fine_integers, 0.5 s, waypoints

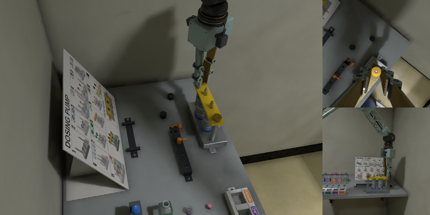R 310 -809 166, 0 0 -100, -87 -49 0, 26. Base. Camera 658 -42 885, -18 -66 -73, -98 22 4
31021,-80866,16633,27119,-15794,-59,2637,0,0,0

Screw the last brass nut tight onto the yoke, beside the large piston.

31135,-80837,16802,28573,-13145,55,3667,-7,-4,1
